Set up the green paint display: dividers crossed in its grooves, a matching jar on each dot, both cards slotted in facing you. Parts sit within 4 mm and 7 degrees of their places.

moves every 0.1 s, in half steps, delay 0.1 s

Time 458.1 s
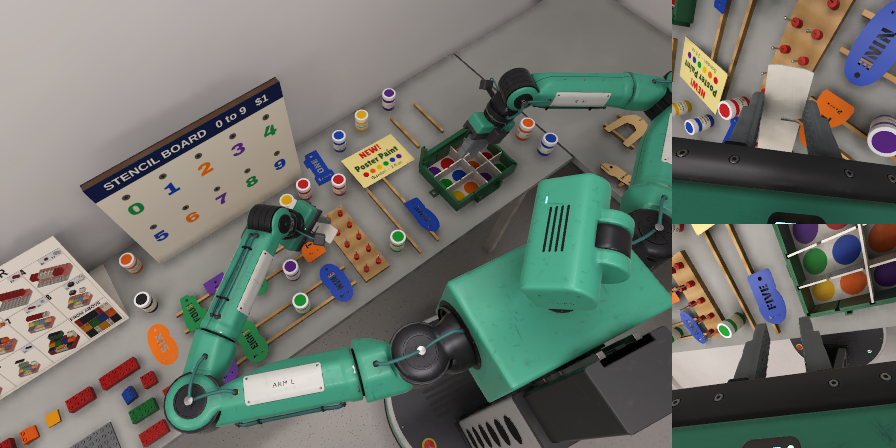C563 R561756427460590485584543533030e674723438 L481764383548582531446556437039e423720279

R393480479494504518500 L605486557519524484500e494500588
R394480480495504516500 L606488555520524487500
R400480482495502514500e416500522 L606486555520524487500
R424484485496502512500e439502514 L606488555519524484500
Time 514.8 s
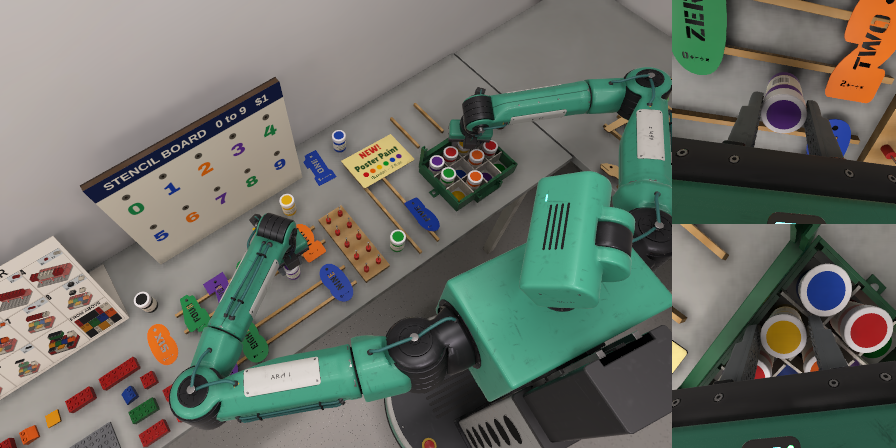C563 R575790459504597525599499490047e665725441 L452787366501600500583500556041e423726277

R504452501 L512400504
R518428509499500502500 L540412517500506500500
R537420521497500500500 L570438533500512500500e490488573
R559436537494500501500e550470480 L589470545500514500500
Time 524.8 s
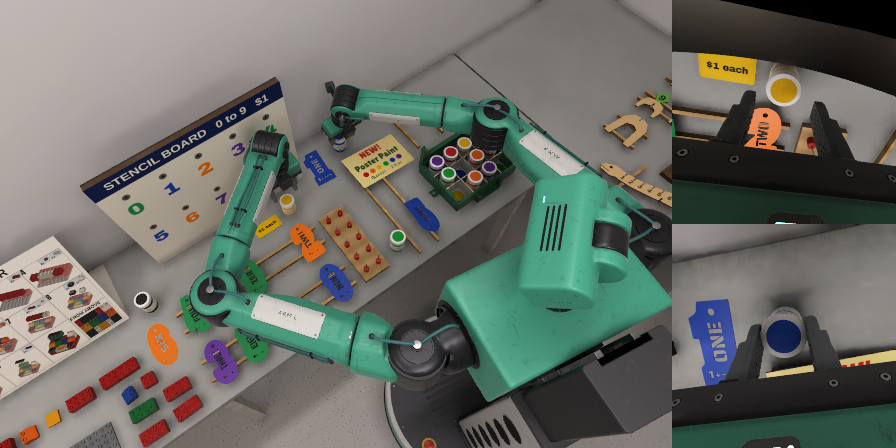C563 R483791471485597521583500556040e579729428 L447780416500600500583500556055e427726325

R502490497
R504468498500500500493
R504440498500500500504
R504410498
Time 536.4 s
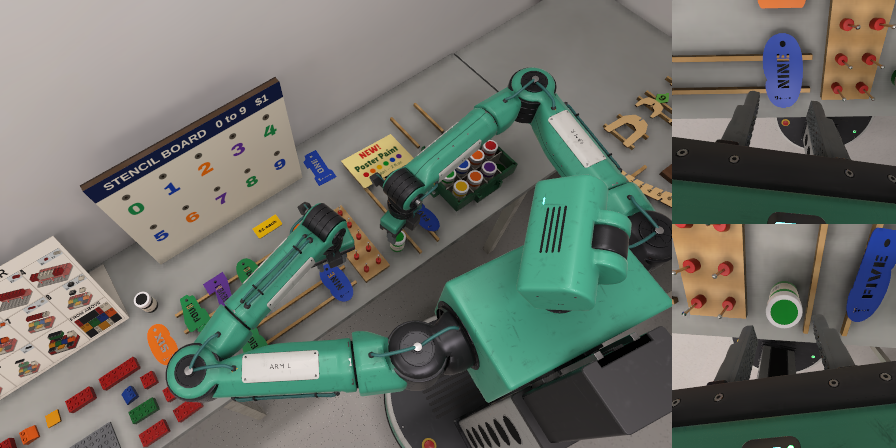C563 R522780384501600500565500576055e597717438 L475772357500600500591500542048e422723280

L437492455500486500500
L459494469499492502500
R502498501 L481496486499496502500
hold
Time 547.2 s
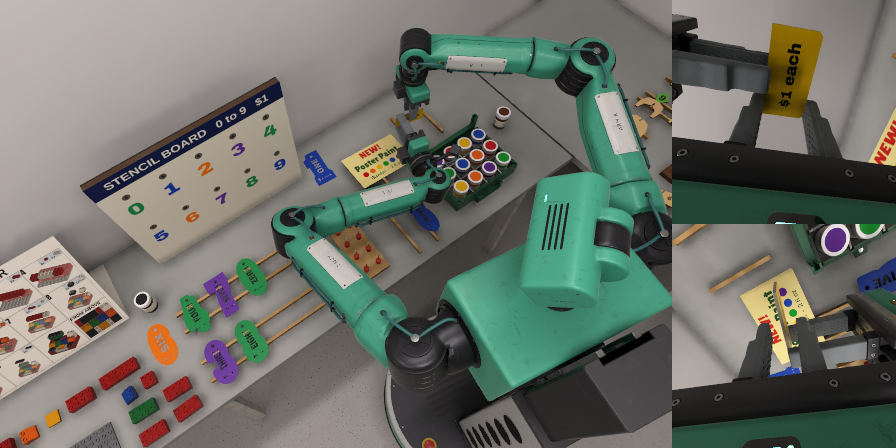C563 R533753459502600499530499404024e624703443 L526758457467500594500600500039e460745369

R501502498
hold
R501498498500500500476
hold
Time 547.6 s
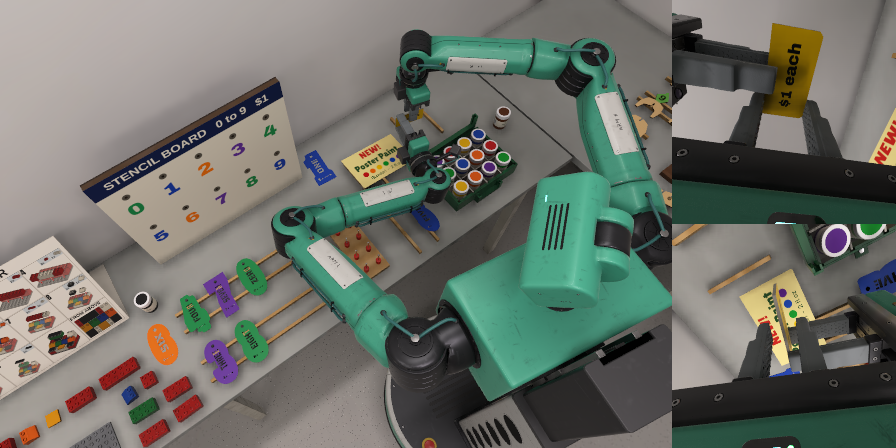C563 R533754459502600499530499404024e624703443 L526758456467500594500600500039e460745369

hold
hold
L500498497502500501513
hold
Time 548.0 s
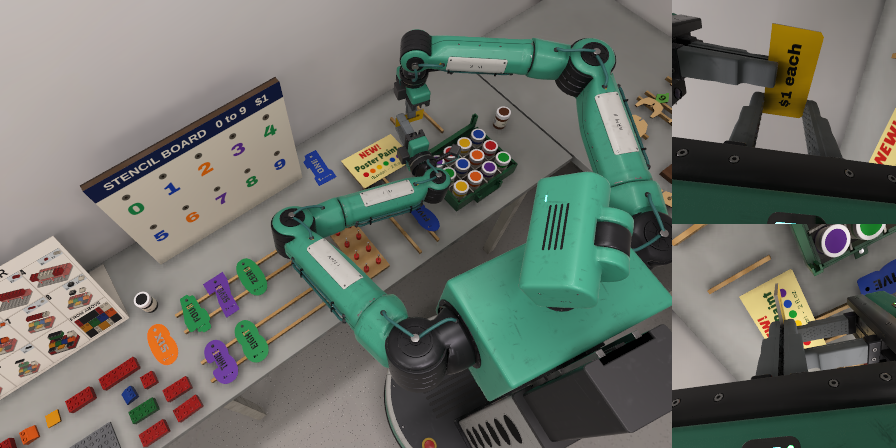C563 R534754459502600499530499405002e624703443 L526758457467500594500600500039e460745369

L500498497500498500500
R500498497
R513500490500498500500 L505500486499500502500
R534504478501496498500 L511500466497502500500
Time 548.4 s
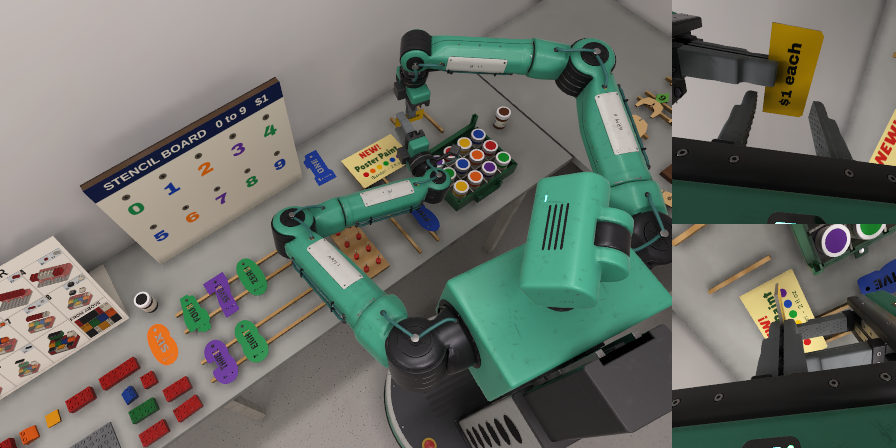C563 R534754459502600499530499405002e625703443 L526758456467500594500600500052e460745369

R561508463502492497500 L508504456490508503500
R583512447504488495500 L497508468480514507500
R595514441502486494500e584500498 L485514484473520509500e456462469
R599514439502484494500e585496494 L478516496471520508500
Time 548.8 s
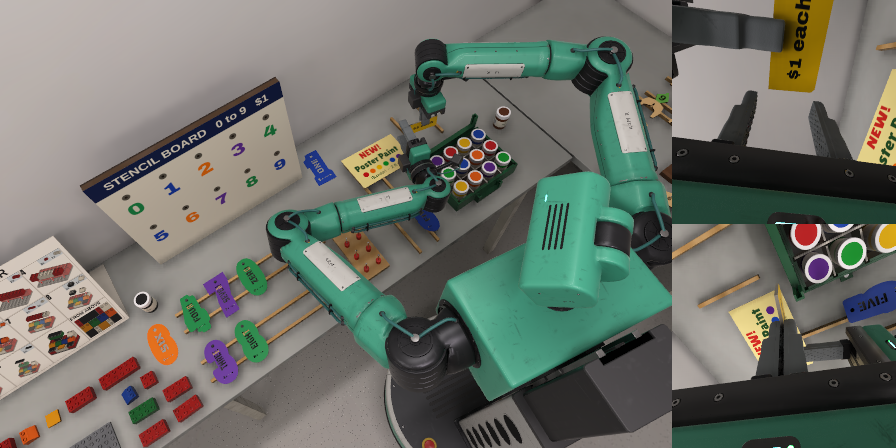C563 R547756451504600502536501407002e640703444 L527760449474509596496599490052e454741364

R599514439502484494500 L476516502470522510500
R597514438502486494500 L476516502470522510500
R597516438500486493500 L476516502470522510500
R600516438500486493500 L474516501470520510500
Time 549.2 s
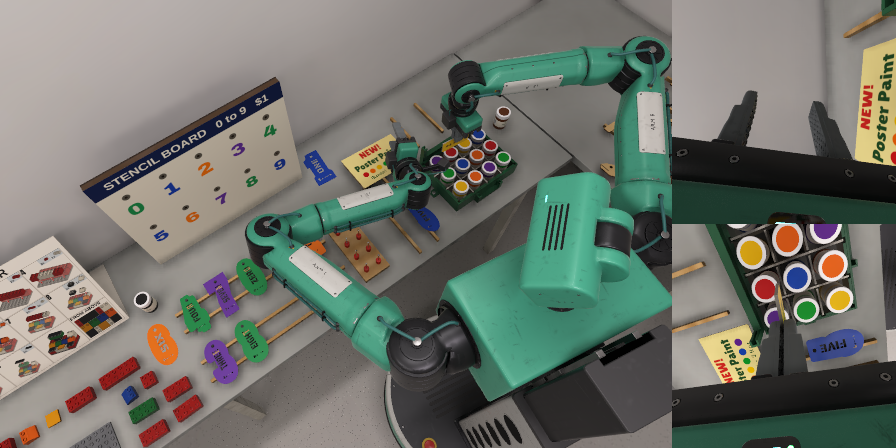C563 R568760439507600505546501411002e659704441 L522764450487529595486594470052e445732357

R595524441502486494500 L474514501470520510482
R589538445502486494500 L474516501470522510500
R568562456502490494500e551526486 L474516501470522510500
R539584475501494496500 L474516498470522510500
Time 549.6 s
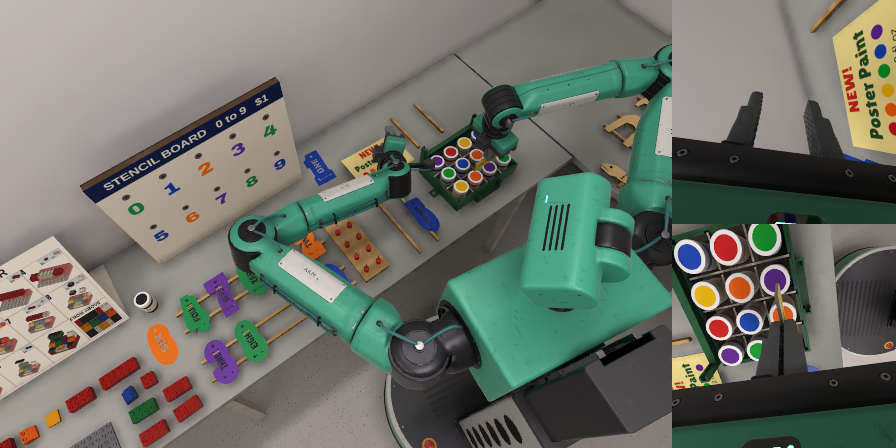C563 R587767427511599507555500416002e673708437 L516768450499548588473584453034e440721352

R517584488 L474514498470520510500e494434488
R505564494 L473516499468520509500
R500538497 L474514498468522509500
R500514497 L474514495470522510500
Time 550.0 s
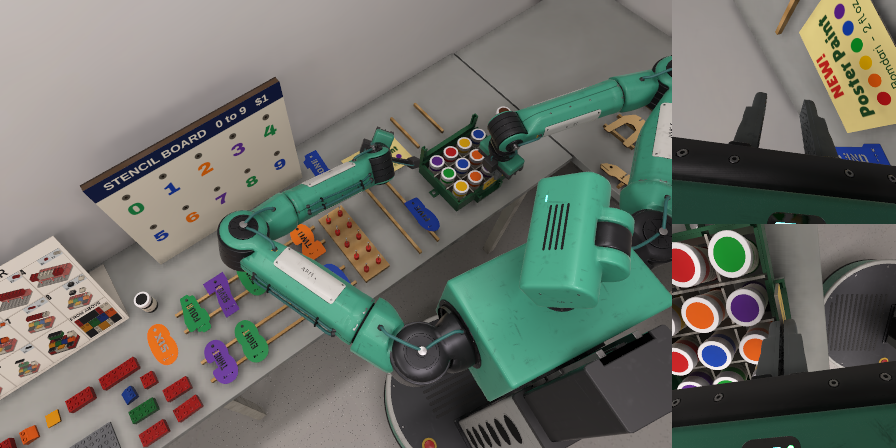C563 R590782425512599507556499417002e674715438 L511771450508566574460570441034e440708350

L472514494470520510500
L472516494470520510500
L474514495470522510500
L471514495470522510500
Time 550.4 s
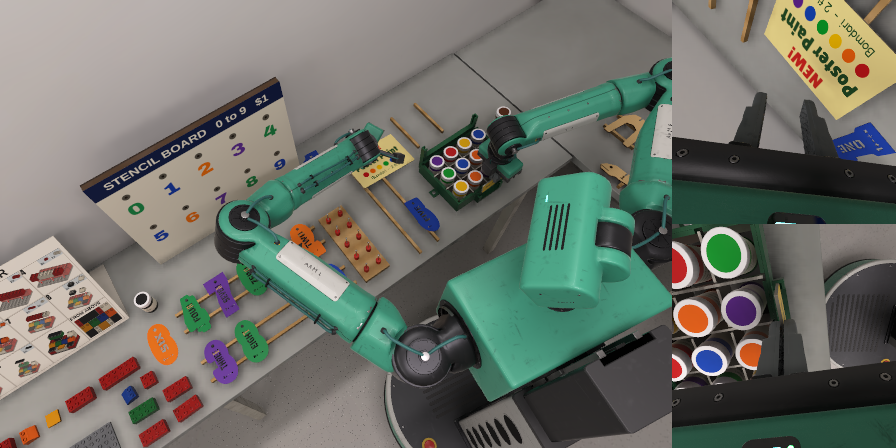C563 R591783425512599508556500417002e674715438 L505775450513581557446554435034e442700350

L471512495468520509500
L472514494467520510500
L473514492469522511500
L470512493470522510500
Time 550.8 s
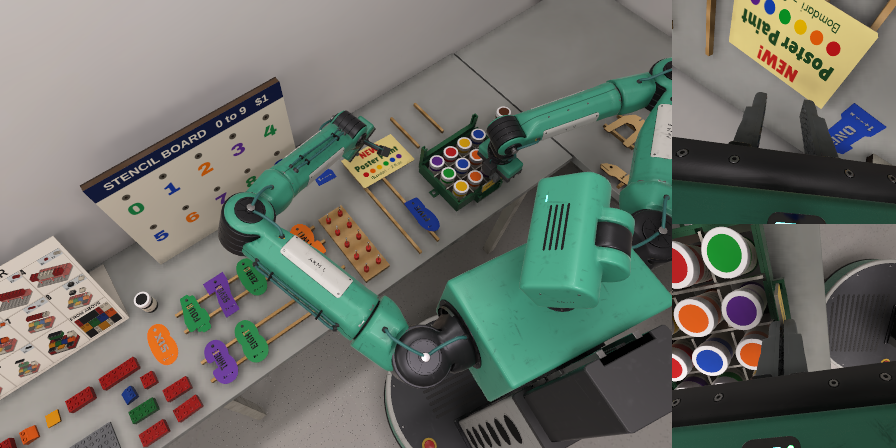C563 R590783425512599508556500417002e674715438 L499778449513593535433535434034e445700354

L470512493471522508500
L472512494471520508500
L476508495476518509500e527504531
L484504495484512505500
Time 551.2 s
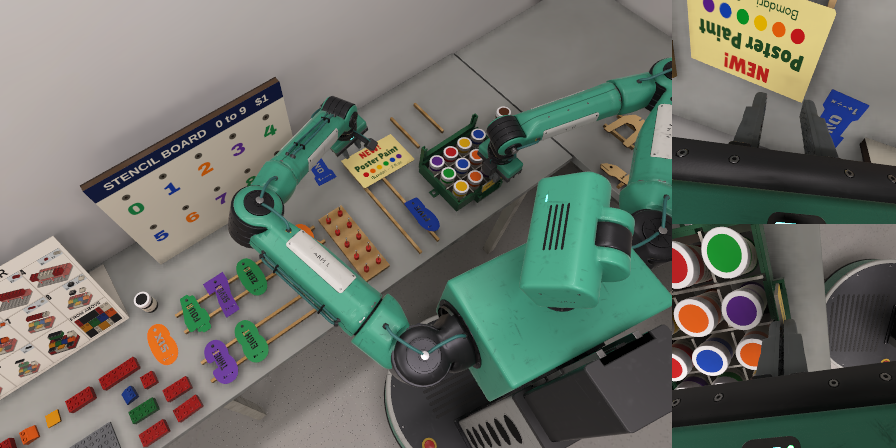C563 R590783425512599508556500417002e674715438 L492781449511599513422517440034e449702360

L491500496490506503500
L495500496496502502500
hold
L500498497
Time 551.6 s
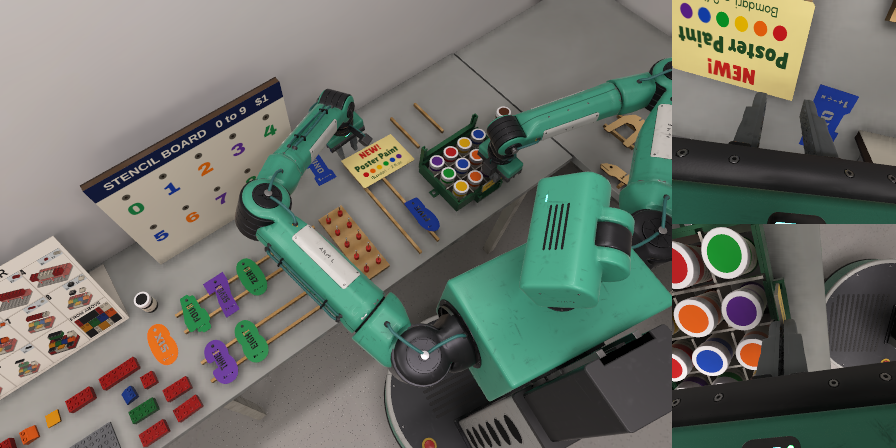C563 R590783425512599508556500417002e674715438 L491781448510599506419511443034e450702361

hold
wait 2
L497500498
hold
hold
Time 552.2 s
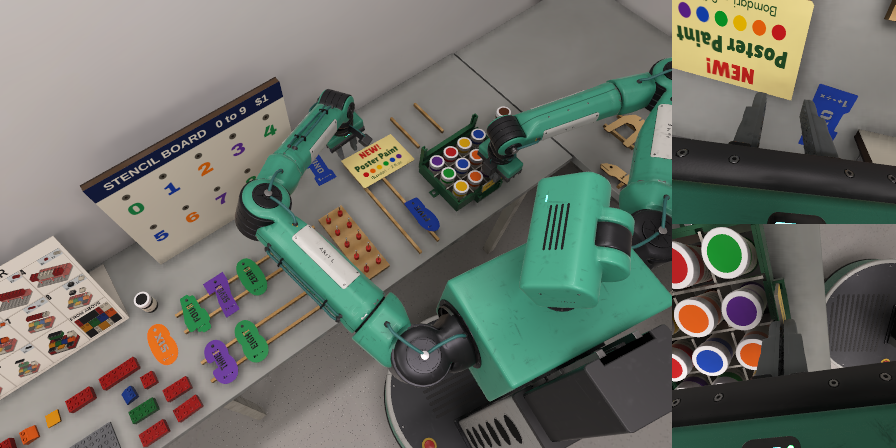C563 R590783425512599508556500417002e674715438 L490781448510599506419511443034e450702361

hold
R498504499
R497510498502500501500
R497516498
R498516496
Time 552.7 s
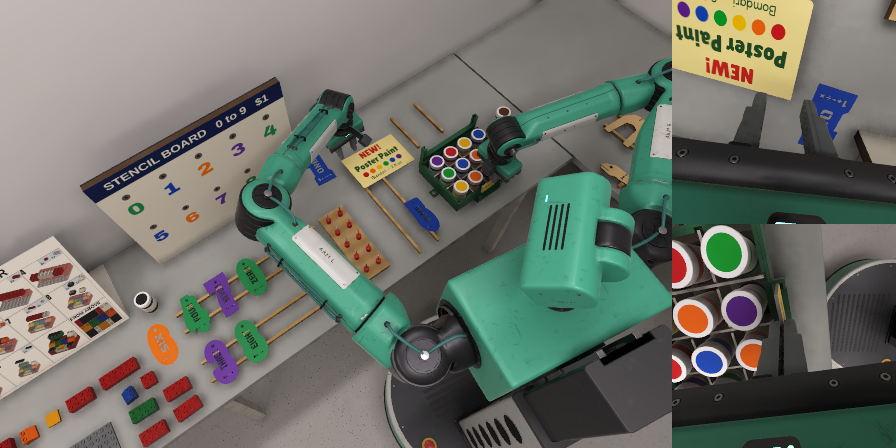C563 R590785425511599508556500417002e673716438 L490781448510599506419511443034e450702361

R500512497
R500506497
R496502495
R493500492499500502500
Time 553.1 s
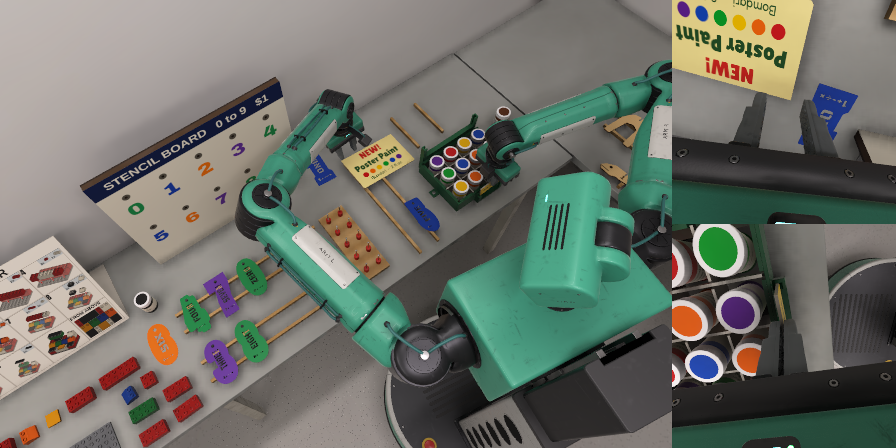C563 R590787425511599508556500417002e673717438 L490781448510599506419511443034e450702361

R494502495498500503500
R500506497495500506500
R503514500493500512500
R504520501491500516500
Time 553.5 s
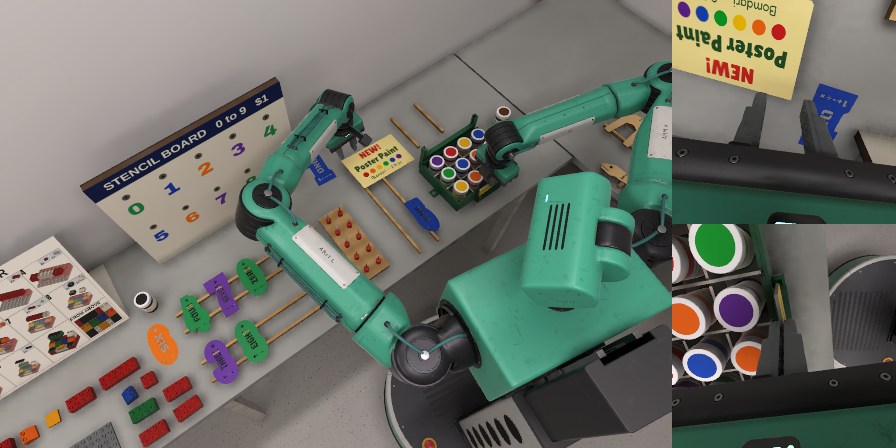C563 R589789425508599506556500417002e676719437 L490781448510599506419511443034e450702361

R504520501492500514500
R503514500494500508500
R501506498
R501502498
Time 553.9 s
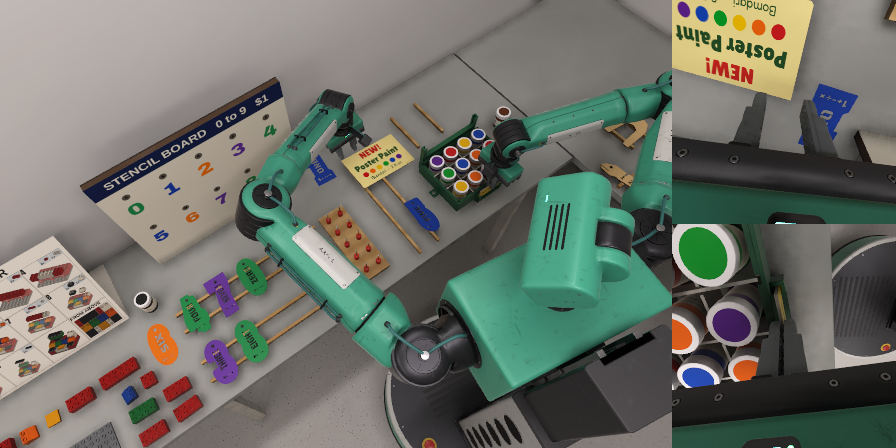C563 R590792425500600500556500417002e681721435 L490781448510599506419511443034e450702361

R501502498500500500500
hold
R501502498500500500511
R501500498
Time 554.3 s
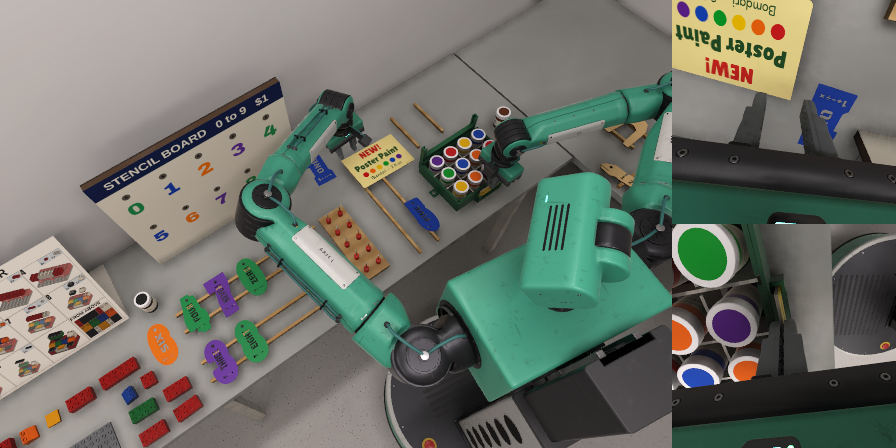C563 R590792425500600501556501417002e681722434 L490781448510599506419511443034e450702361

R499498502
hold
R498494499
R500472497
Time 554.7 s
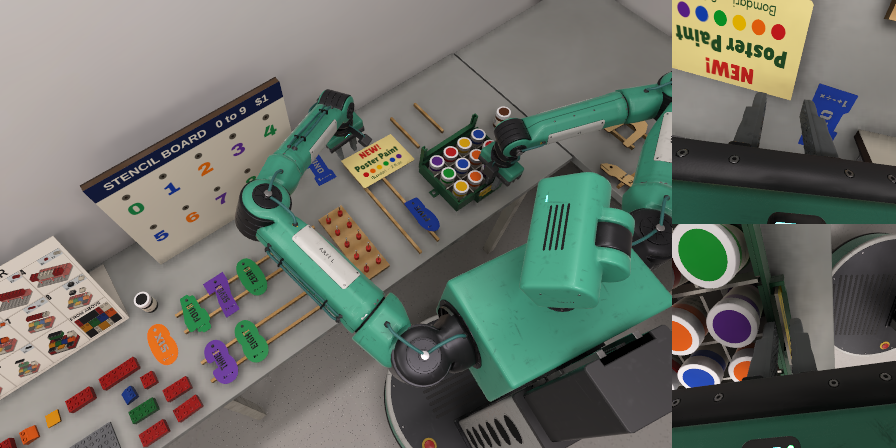C563 R590792425500600500556500417013e681721434 L490781448510599506419511443034e450702361

R498448499500502500500e503472500
R486424509500510500500e489460504
R471416518497520500500
R459436527496528499500
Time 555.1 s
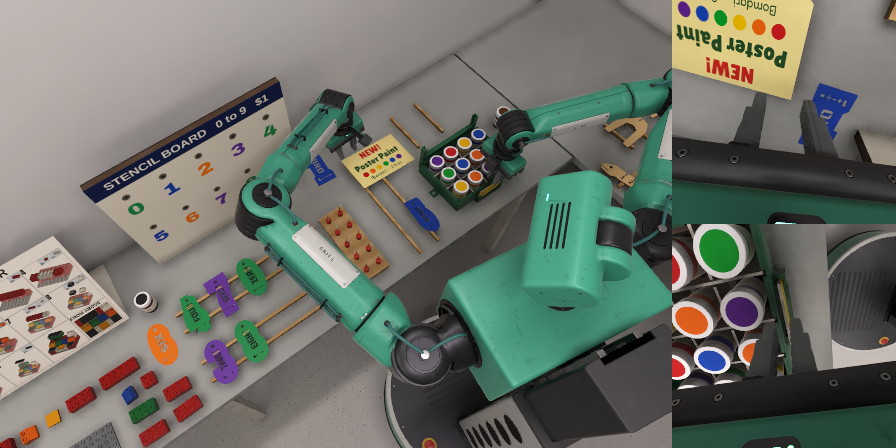C563 R588780426500600500552500415013e680715435 L490781448509599506419511443034e450702361

R450460533494534501521
R448484536494536501500
R448492536494538501500
R448496536494538501500
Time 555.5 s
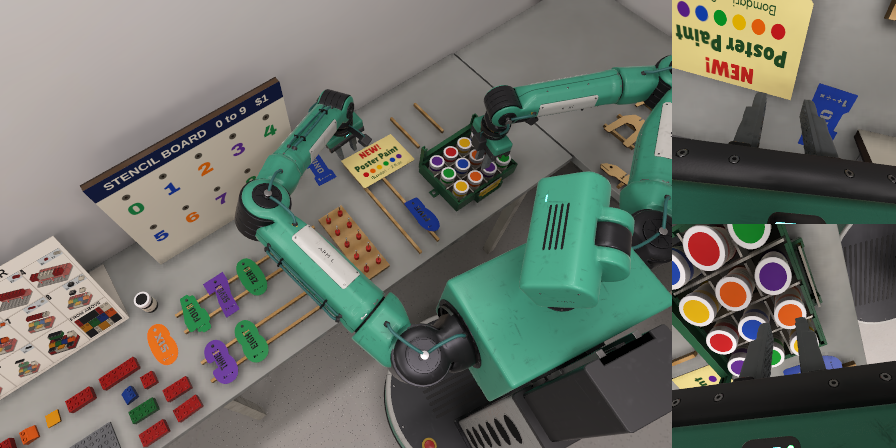C563 R578773434499600496529496404034e670713439 L490781448510599506419511443034e450702361

R448498536496538502500
R448498536496538502500e449494514
R447498537496538502500e449498514
R448496536496536502500e450502513
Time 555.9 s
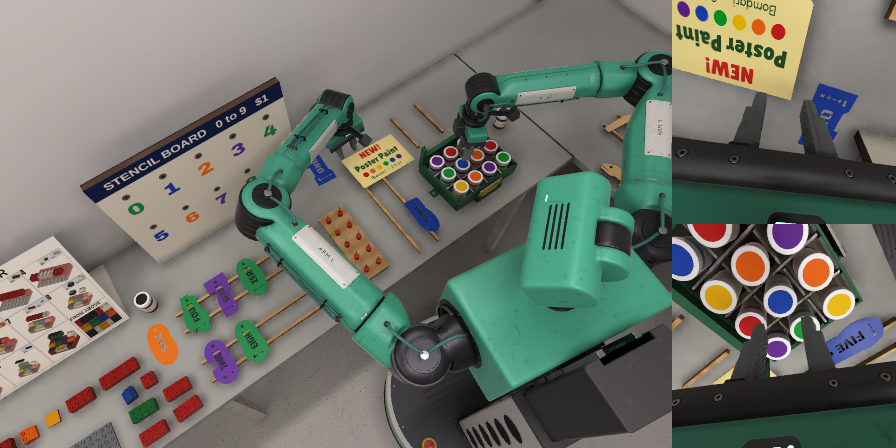C563 R567773442496600492501492400034e660712442 L490781448509599506419511443034e450702361

R448498536494536501500
R448498536496538502500
R447496537496538502500
R448498536496536502500
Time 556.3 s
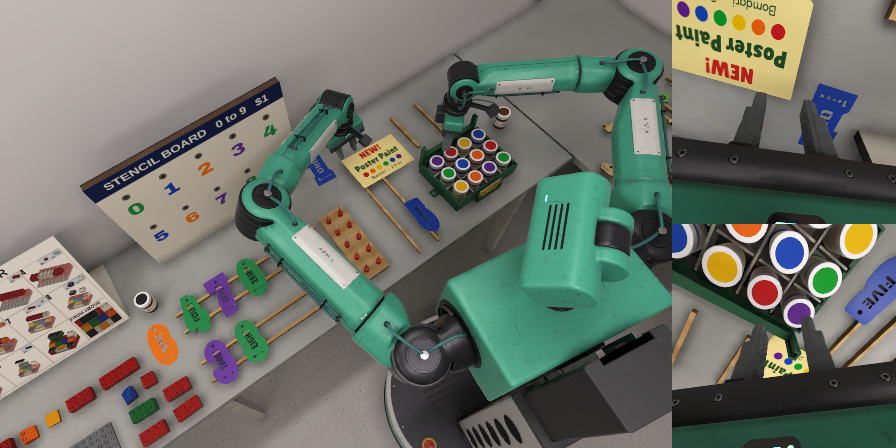C563 R556773450493599490474488404034e650713444 L490781448510599506419511443034e450702361

R448498536496536502500
R448498536496538502500
R448498536494538501500
R447498537494538501500
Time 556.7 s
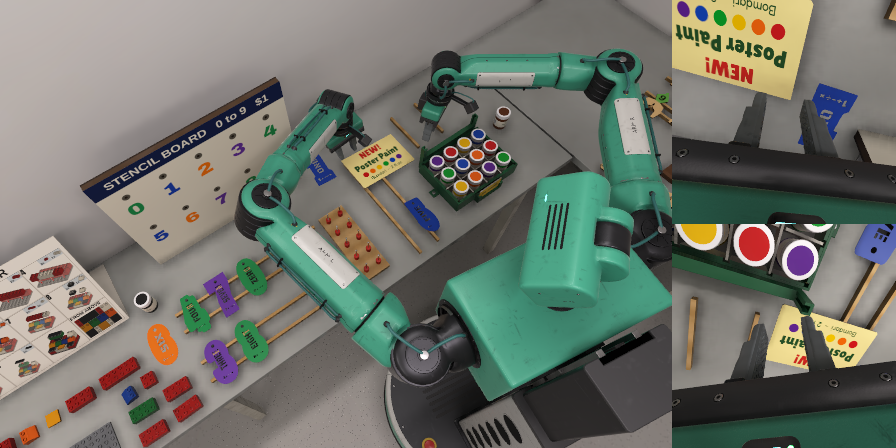C563 R544772458489599488450484415034e640714445 L490781448510599506419511443034e450702361

R447498537496536502500
R448502536497536500500
R451512535497536500500
R456538532496532502500
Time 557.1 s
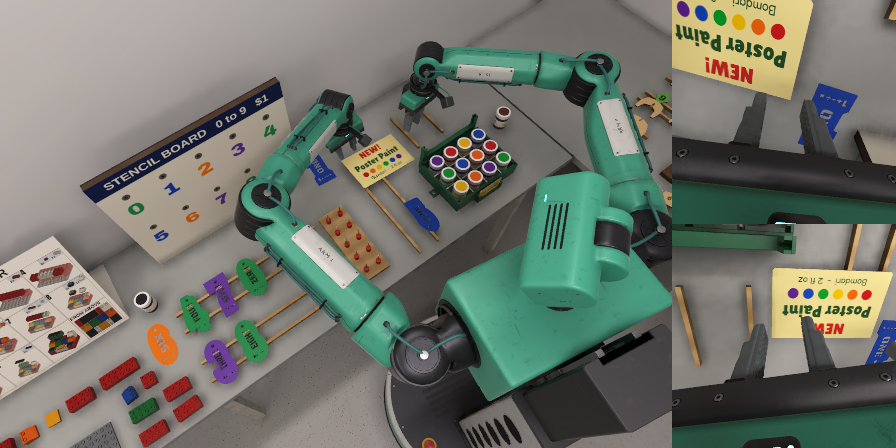C563 R533773466486598488429481432034e628715445 L490781448510599506419511443034e450702361

R466562525496526502500
R482562514499516502500e468532499
R495542504e486518499
R501520498
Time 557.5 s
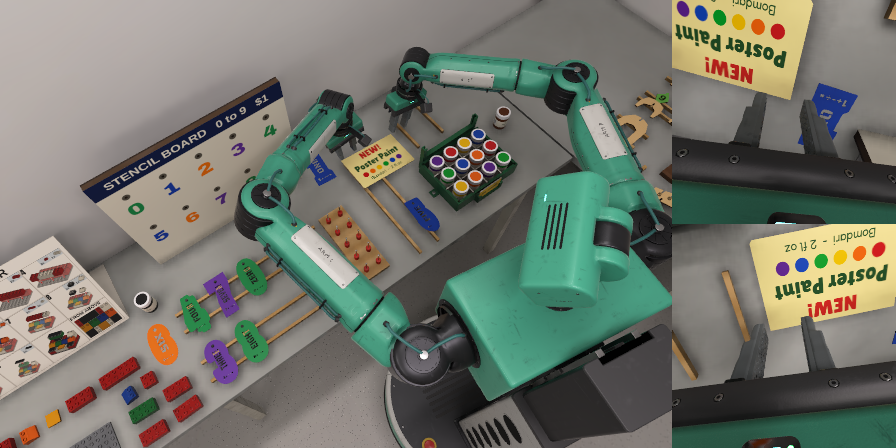C563 R527784471483598488419479445034e623721445 L490781448510599506419511443034e450702361

hold
hold
hold
R506514489 L510516490
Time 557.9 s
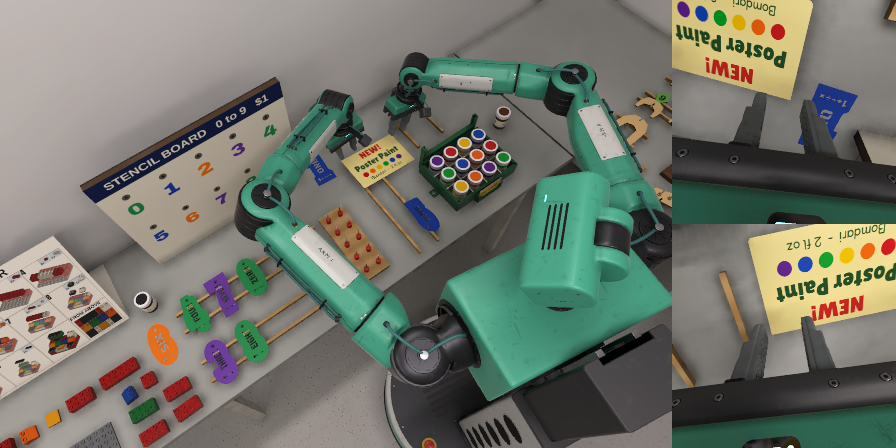C563 R527786471483598488419479445034e623721445 L490781448510599506419511443034e450702361

R512532481 L520536480
R514552478501500498500 L526558472502502501500
R513562480 L523568472e501528508
R508552486 L517562480e504526511
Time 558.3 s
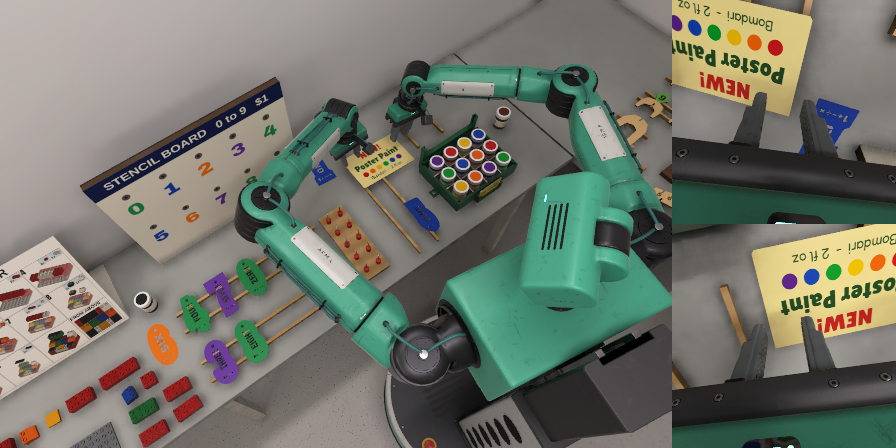C563 R528793469483598488419479445034e625724445 L493788445509599507418511444034e449705361

R505536494 L509546492e506526512
R501518498 L502524497e506516509
R501510496 L501512498e504512505
R495502494 L506502502
